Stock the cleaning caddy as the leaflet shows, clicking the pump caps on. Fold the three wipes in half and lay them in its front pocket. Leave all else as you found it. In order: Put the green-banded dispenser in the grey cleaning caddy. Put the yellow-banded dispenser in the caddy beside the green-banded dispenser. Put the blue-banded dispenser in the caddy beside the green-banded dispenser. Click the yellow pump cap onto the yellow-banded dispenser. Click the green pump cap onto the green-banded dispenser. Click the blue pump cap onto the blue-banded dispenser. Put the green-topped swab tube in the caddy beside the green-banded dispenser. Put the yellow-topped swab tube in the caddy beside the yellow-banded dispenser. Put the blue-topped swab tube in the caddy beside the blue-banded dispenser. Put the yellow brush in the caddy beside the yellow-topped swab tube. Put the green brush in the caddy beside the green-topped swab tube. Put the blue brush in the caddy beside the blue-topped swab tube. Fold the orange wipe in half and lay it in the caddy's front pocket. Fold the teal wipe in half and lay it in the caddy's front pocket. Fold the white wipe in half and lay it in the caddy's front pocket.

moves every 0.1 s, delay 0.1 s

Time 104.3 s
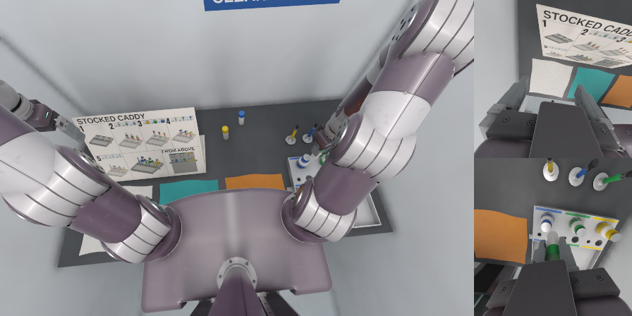C566 R576671330499600501591501542026e567547312 L373633322500600500599500510094e419539285 E494566

R539504480
R537509482
R530520486
R522531490
R515535494
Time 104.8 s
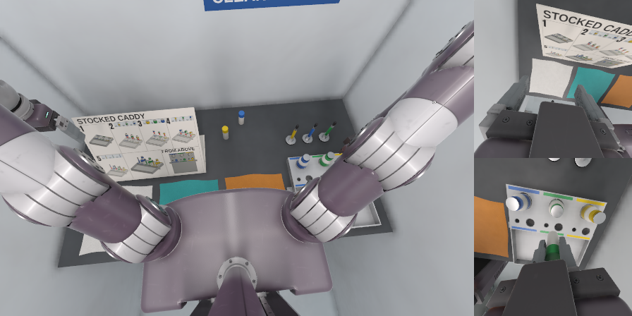C566 R596676321499600500591501542026e582551307 L373633322500600500599500510094e419539285 E494566

R509533496
R505526498500500499500
R502518498
R500509499
hold
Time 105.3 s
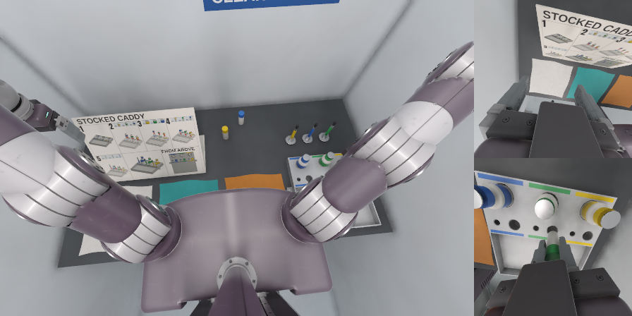C566 R600691319499600500591501542026e592565312 L373633322500600500599500510094e419539285 E494566

hold
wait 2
R500500499
hold
R500501499
R500503499
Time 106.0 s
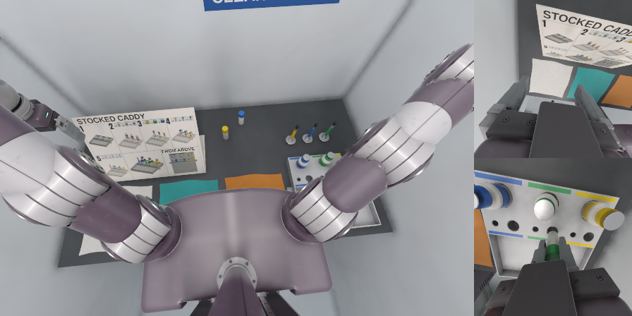C566 R600692319500600500591500542026e592566313 L373633322500600500599500510094e419539285 E494566

R499505499500500499500
R499505500e498506501 Le500499500
R499504500500500499500e495505497 Le500499500
R500502499e494504496 Le499500500
Re497502498
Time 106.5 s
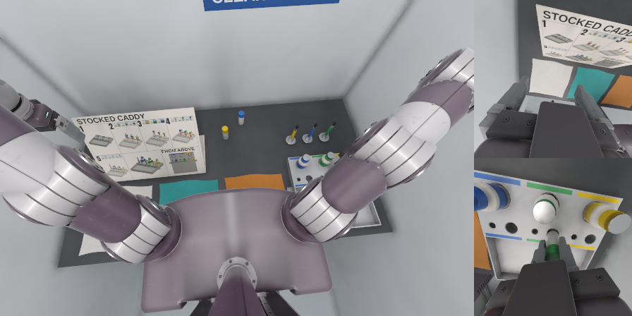C566 R600695319500600500591499542026e592568313 L373633322500600500599500510094e419539285 E494566

hold
hold
hold
hold
R499499499
R498499499
